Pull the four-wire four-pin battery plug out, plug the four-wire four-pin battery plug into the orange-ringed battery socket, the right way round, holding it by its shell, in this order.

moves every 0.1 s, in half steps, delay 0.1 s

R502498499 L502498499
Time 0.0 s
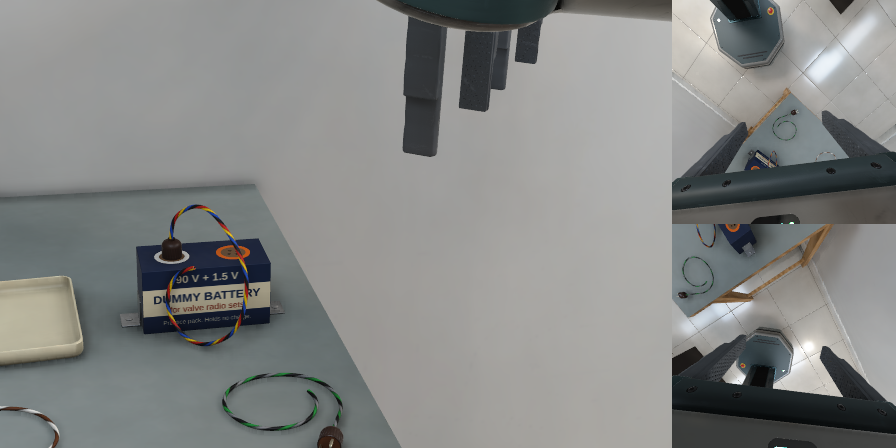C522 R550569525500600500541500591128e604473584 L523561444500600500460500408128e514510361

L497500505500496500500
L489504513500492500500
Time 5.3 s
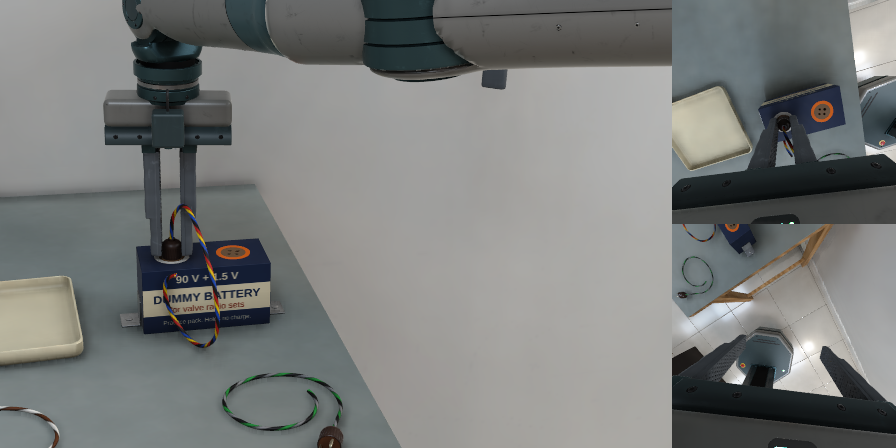C522 R550569525500600500541500591128e604473584 L458618506500600500599500512020e519537446

hold
hold
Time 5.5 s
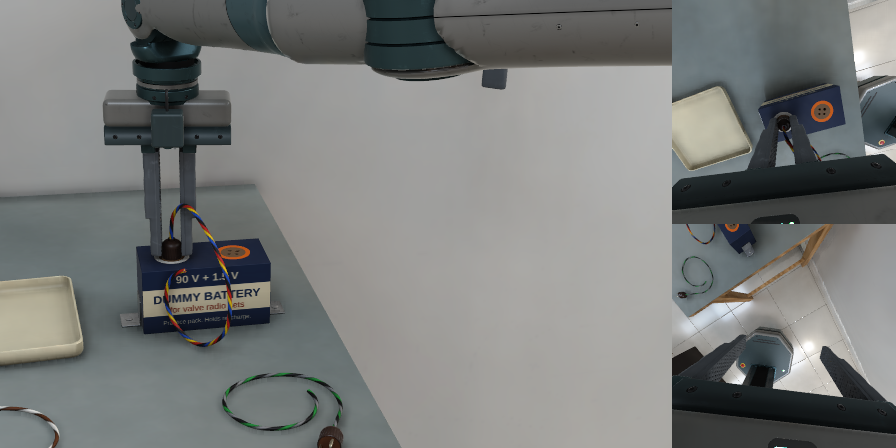C522 R550569525500600500541500591128e604473584 L458618506500600500599500512020e519537446

hold
hold
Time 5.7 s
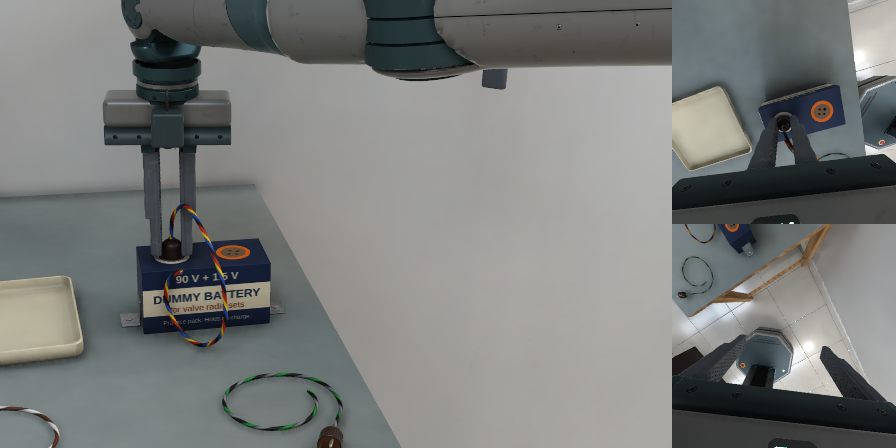C522 R550569525500600500541500591128e604473584 L458618506500600500599500512020e519537446

hold
L507496494
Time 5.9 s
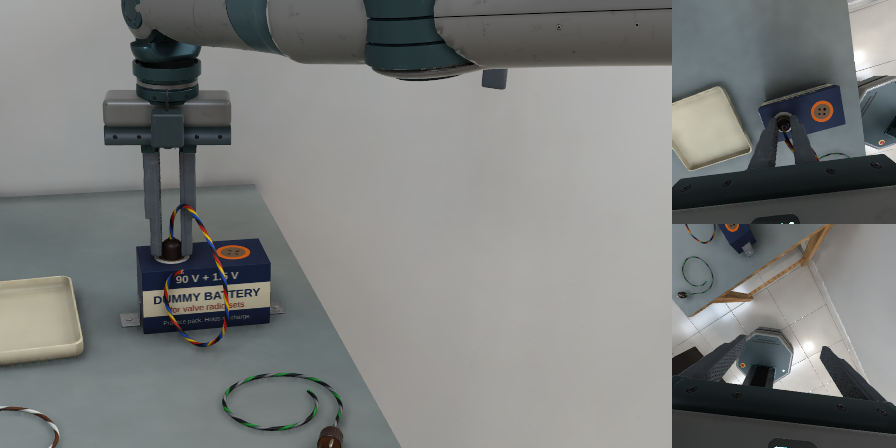C522 R550569525500600500541500591128e604473584 L458618506500600500599500512020e519537446

hold
hold
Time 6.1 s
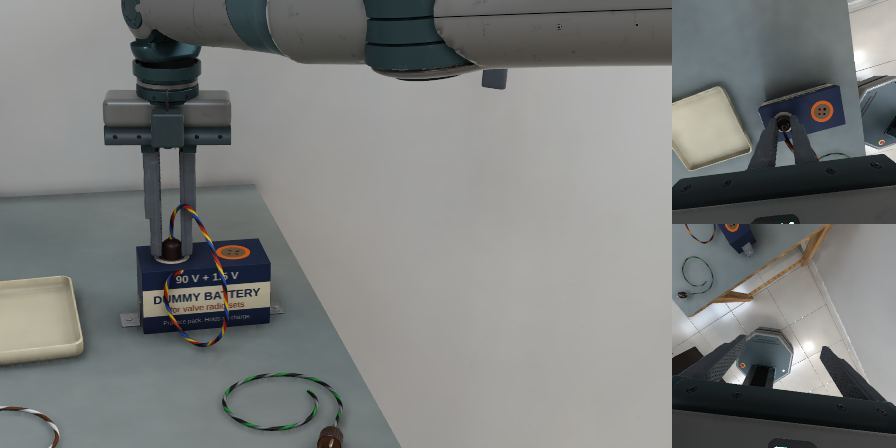C522 R550569525500600500541500591128e604473584 L458618506500600500599500512020e519537446

hold
L507490494
L505484495
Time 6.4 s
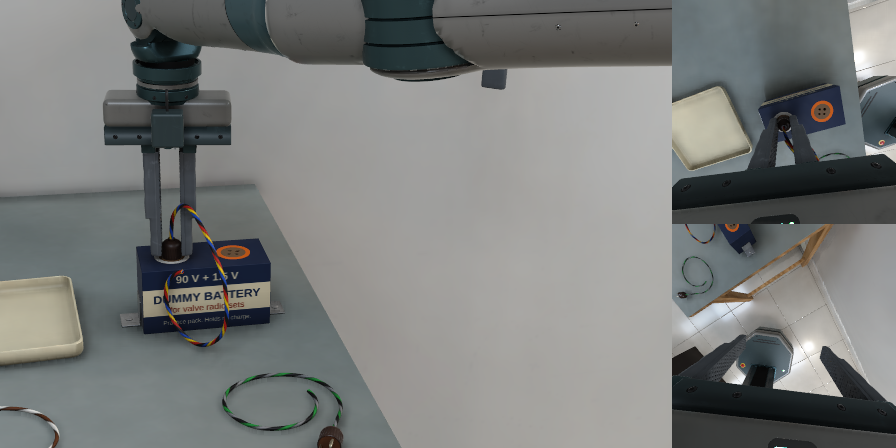C522 R550569525500600500541500591128e604473584 L458618506500600500599500512020e519537446

L505476495
L505466495
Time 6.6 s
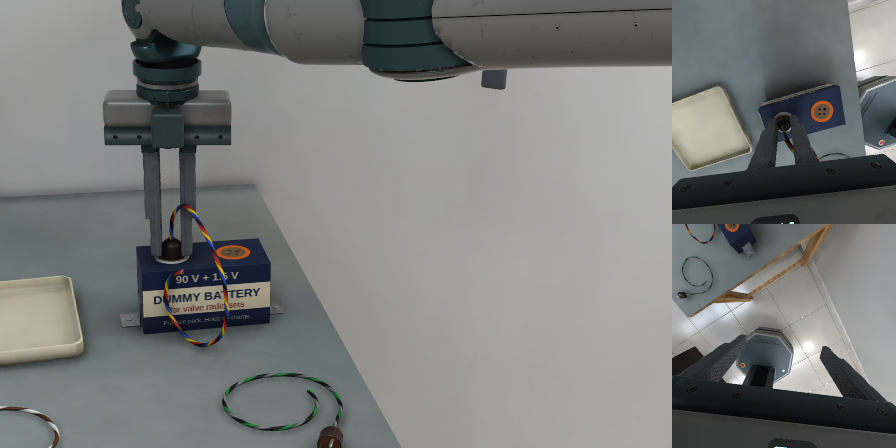C522 R550569525500600500541500591128e604473584 L458618506500600500599500512020e519537445

L505456495
L507448494
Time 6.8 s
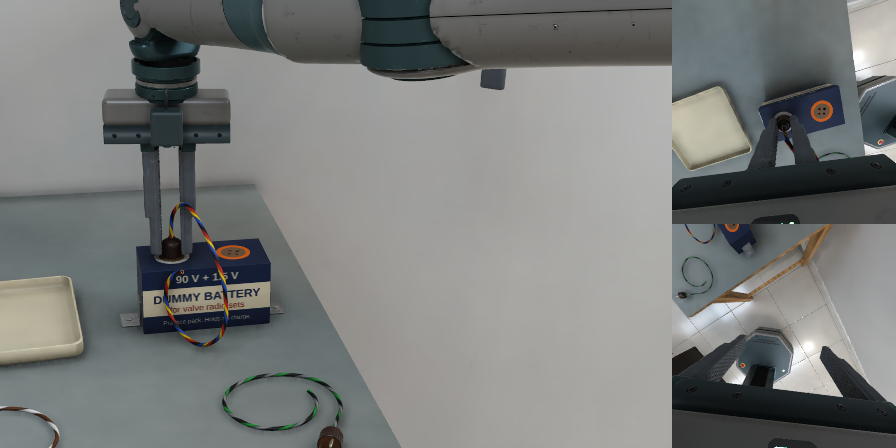C522 R550569525500600500541500591128e604473584 L458617506501600500599499512020e518536445

L507448494
L505448496
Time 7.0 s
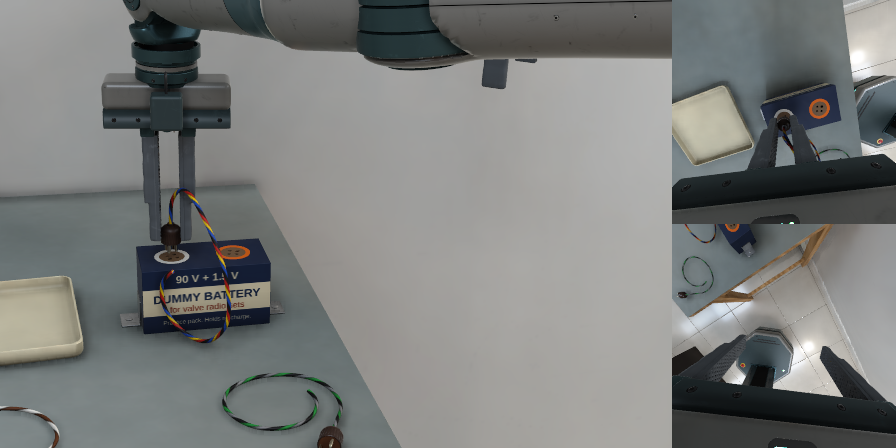C522 R550569525500600500541500591128e604473584 L459612506500600500599500512020e517534443

L503446497
L505446496
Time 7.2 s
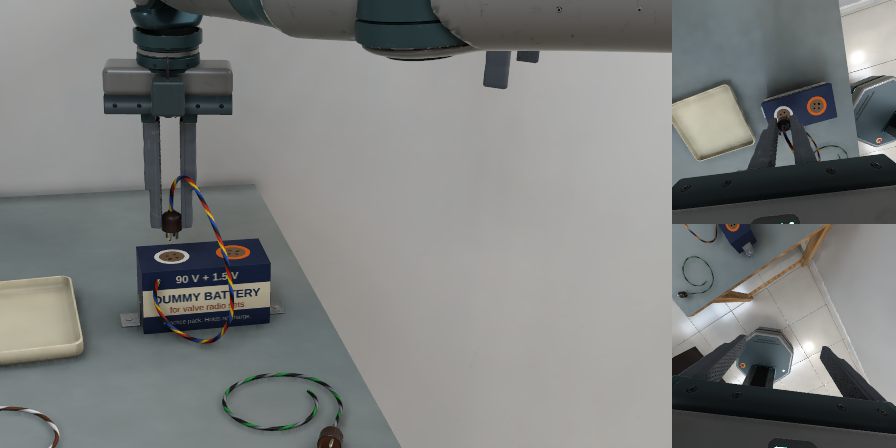C522 R550569525500600500541500591128e604473584 L459608505500600500599500512020e516531443

L505456496
L507468496
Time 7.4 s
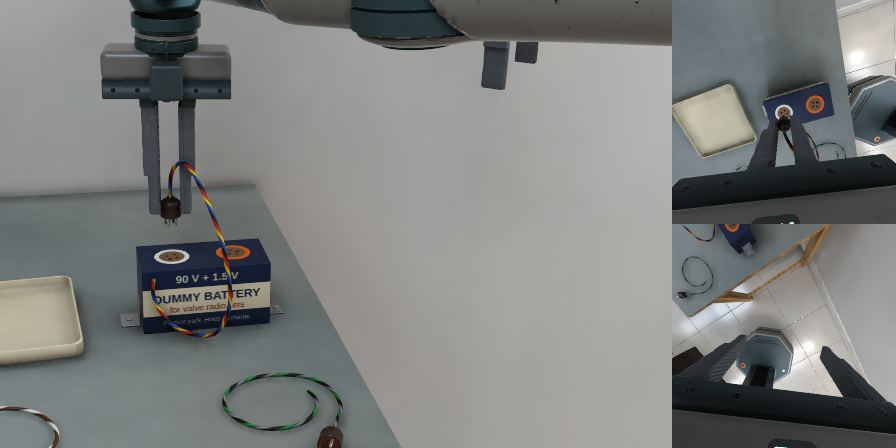C522 R550569525500600500541500591128e604473584 L458605506500600500599500512020e516530442

L505480496
hold
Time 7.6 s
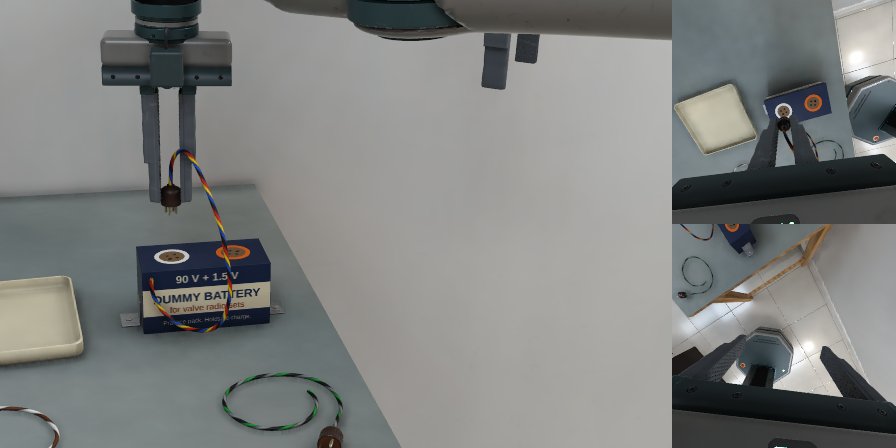C522 R550569525500600500541500591128e604473584 L459602506500600500599500512020e516528442

hold
hold
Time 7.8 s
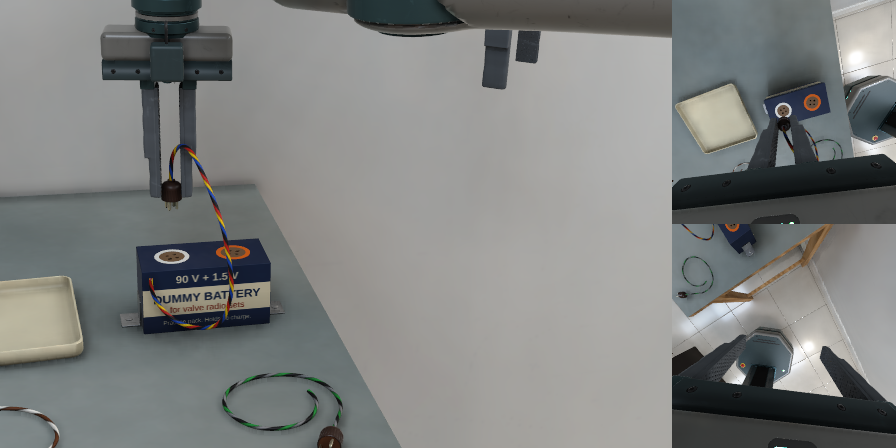C522 R550569525500600500541500591128e604473584 L459601506500600500599500512020e516528442

hold
hold
